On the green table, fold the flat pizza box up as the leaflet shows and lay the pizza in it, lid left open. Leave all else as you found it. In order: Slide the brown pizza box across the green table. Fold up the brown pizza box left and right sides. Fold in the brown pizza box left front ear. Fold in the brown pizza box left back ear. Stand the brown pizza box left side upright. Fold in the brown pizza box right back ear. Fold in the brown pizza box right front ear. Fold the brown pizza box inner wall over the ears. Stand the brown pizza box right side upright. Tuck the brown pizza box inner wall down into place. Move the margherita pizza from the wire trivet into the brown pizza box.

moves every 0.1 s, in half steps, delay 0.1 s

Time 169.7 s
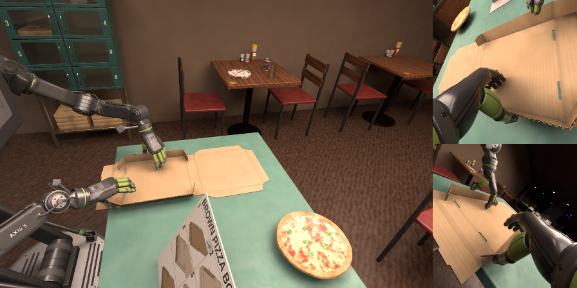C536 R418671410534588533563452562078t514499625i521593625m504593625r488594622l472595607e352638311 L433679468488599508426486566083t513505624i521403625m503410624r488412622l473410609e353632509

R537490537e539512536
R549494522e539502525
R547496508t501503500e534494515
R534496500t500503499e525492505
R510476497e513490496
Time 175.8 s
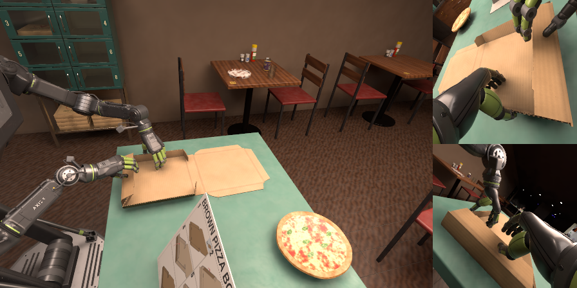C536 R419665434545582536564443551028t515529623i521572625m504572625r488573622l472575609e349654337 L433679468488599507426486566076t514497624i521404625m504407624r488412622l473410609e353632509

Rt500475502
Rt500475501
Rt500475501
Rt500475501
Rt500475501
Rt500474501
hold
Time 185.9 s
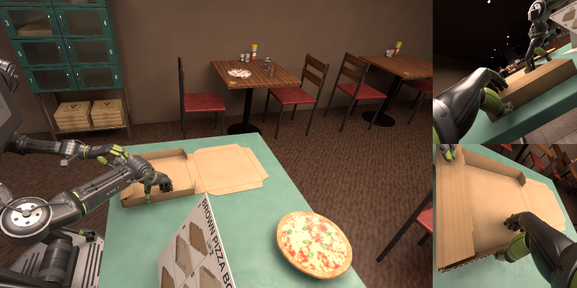C536 R447679416492599488540514590066t518512625i522596625m504591625r488594621l472595607e398619342 L405672452573567489432573491037t515479624i521427625m504427626r488427621l473425609e279655468

hold
L504504505
Rt501505500 Lm500503499
Rt502514500
hold
hold
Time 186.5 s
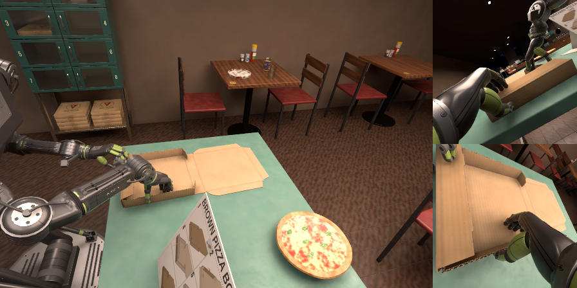C536 R447679416492599488540514590066t517513625i522596625m504592625r488594621l472595607e398619342 L405672452574567489432573491037t515479624i521427625m504426626r488427621l473425609e279655467

Lm499504499
hold
Lm500504499
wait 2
Lm500504499
hold
Lm500505499
hold
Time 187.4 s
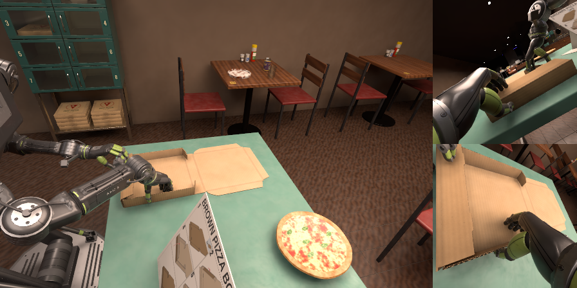C536 R447679416492599488540514590063t517516625i522597625m504593625r488594621l472595607e398619341 L405672452574567489433573491037t515479624i521427625m504427625r488427621l473425609e279655468

L506504505499500504500
L508504504500502513500
L511506503500502521500e532508582
L512508505500502527500e545506591
L511508503498504528500m501504500
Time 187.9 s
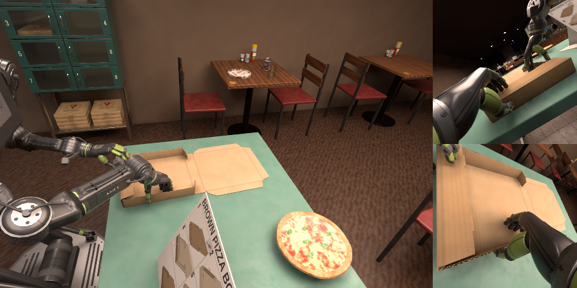C536 R447679416493599487540514590063t517516625i522597625m504593625r488594621l472595607e398619342 L406672453567573489426567492036t515479624i521427625m503428625r488427621l473425609e282656476

L507508502500504519500m501503500
hold
hold
Rt502507500m501506501 L507508502498502515500t500495500i500504500m500501500r500504500l500504500
Rt501502500i500501500m500502501 L512510505500504527500m500500501
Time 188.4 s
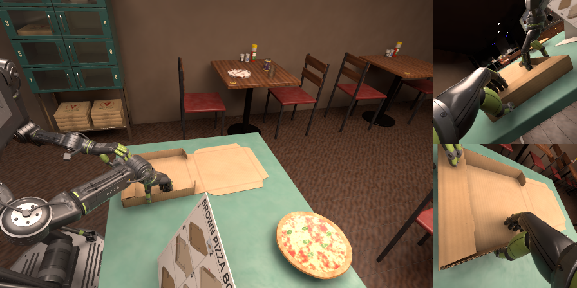C536 R447679416492599488540514590063t517516625i522597625m504593625r488594621l472595607e398619341 L406673453559580488420559493036t515479624i521427625m504428625r488427621l473425609e288656486

Rt500499500m500501500r500501500l500501500 L514510506501504531500i500504500m500499501r500504500l500505500
Rt500497500i500504500m500504500r500504500l500503499 L513510508501504531500i501500500m500500501r500503500
Rt501496500m501506500r500505500l500504498 L510510505499504532500t500495499i500501500m500501500r500500501
R491524499i501507500r500501500l500501500 L509510503500506534500
R492516494i502509499m500504500r500496500l500498501 L508510504500506534500r500501500
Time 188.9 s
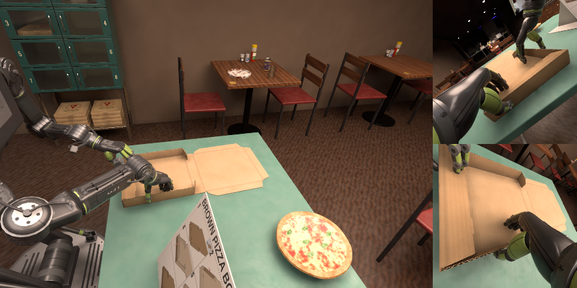C536 R447679417492599488540514591068t517512626i521595626m504595624r488598622l472598606e398619342 L408674453537592487407537496029t516474624i521431625m504428625r488431622l472431609e302655496

R495508489i502510498m500504500r500496500 L508512504501504531500
R496494489i502507498 L505512503501504525500
R496478487i501504498 L503512501502504518500
R489448491i500498500m500499501 L501512502503502516500
R482424495500500500500t499492500i499497501m500495501 L498512501502502514500
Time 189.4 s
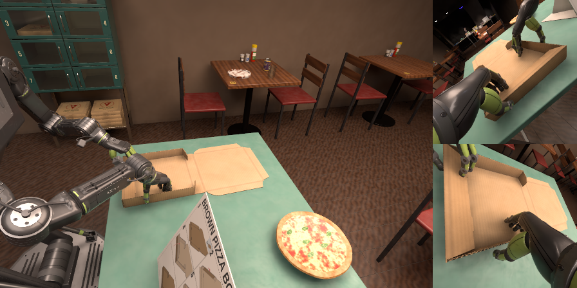C536 R446676414490598485539518590076t518511626i523604625m504600624r488594621l472595607e398618340 L409675453519597485402519499030t516475624i521431625m504429625r488433621l472431609e313654499

R480436496510506493500t498491499i499496500m500494501 L498512501502502514500
R477464493521512487500t498492499i499494499 L498512501502504514500
R474478489526516483500i499494499 L498512501502504514500
R474478489528516481500 L498514501502502514500
R474476491528516481500 L498514501502502514500
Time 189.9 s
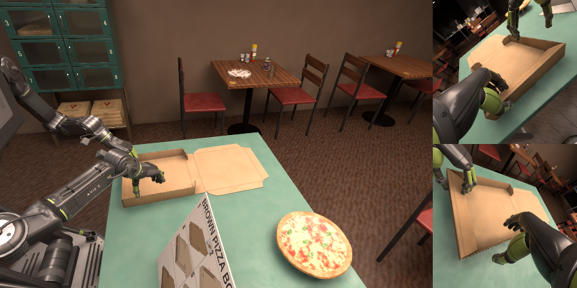C536 R441663413500600501549499587077t516501625i521593626m504594626r488594621l472595607e394616328 L409675453509598485400509500030t516474624i520431625m504429625r488433621l472431609e318653499

R474478491528514483500t499499500 L498514501502504514500
R470480493528516483500 L498512501502504514500
R467482494524518484500 L498512501502502514500
R459490502518520492500 L496512501502502514500
R456502512514524504500 L496512501502504514500
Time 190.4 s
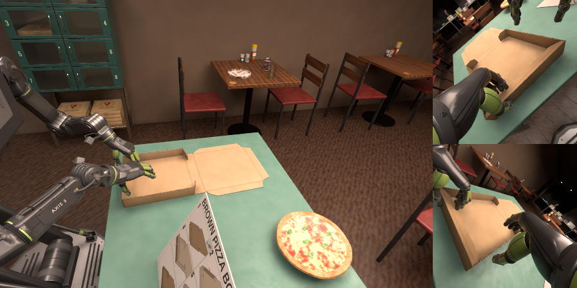C536 R434658412518596523559471575078t515500625i521593625m504594626r488594621l472595607e381621314 L409676453499599486400500501030t516474624i520430625m504429625r488433621l472431609e323653498

R455512523505526515500 L497512503500504515500
R455520529496526522500 L497512503500502515500
R456522533493526525500e506536546 L499510503502502514500
R457522530493522525500 L496510501502504514500
R472514517497514516500
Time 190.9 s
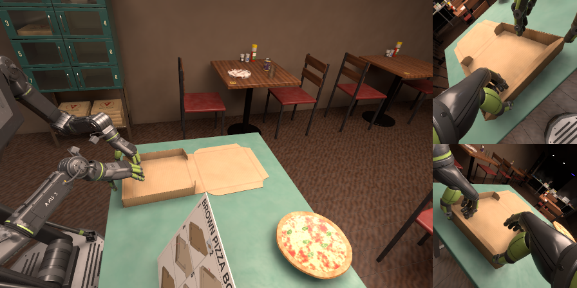C536 R421662418507597521579481558078t515500625i521593625m504594626r488594621l472595607e376631320 L410677453489598486401489503030t516474624i521430625m504429625r488433621l472431609e328652498

Lt499494499i500503500m500501500
Lt499493498i500504499
Lt499492498r500501500
Lt500491498i500505499m500501500
Lt500489498i500507499m500502500l500502500
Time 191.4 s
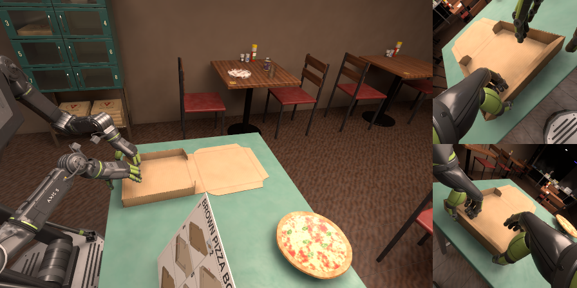C536 R419664419503598520582486555078t515500625i521593625m504594626r488594621l472595607e376634323 L409678453487598486401488503029t517474624i521430625m504430625r488433621l472431609e329651497

R499498503 Lt500488497r500501500
R497498503 Lt500486496i500508498m500502499
Lt500485496i500510498m500502499r500501500l500501500
hold
Lt500485496i500511498m500502500r500502500
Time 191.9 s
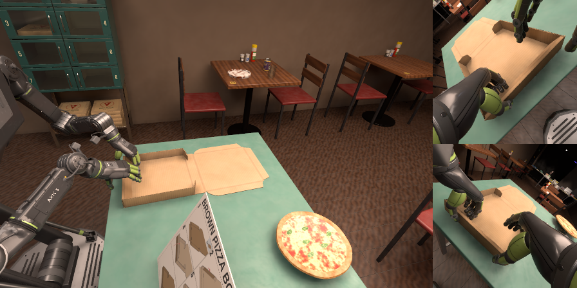C536 R419664420504598520582486555078t515500625i521593625m504594626r488594621l472595607e376634324 L409678453487598486401487503025t517472623i521431625m504433624r488434621l472433609e329651497

Lt500483496m500502500
Lt500482495i500512497m500502500l500501500
Lm500503499r500502500
Lt500488497i499510498l500502500
Lt499492498i499508498m500501500
